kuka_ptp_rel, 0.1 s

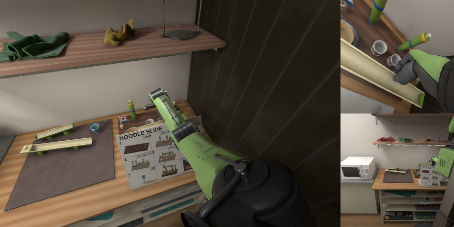R joints 43 21 48 -78 7, 599 -411 129, -40 -7 -92, 84 -43 -33, 0, tips 15 38 124, 24 52 126, 6 53 124, -10 43 55. Torso joints 855. Base. Head -40 45. Camera 113 -53 783, 54 -45 -70, -64 -77 0

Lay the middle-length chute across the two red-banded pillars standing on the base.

PTP_REL {A1 0.86, A2 -0.04, A3 -1.67, A4 0.07, A5 0.17}
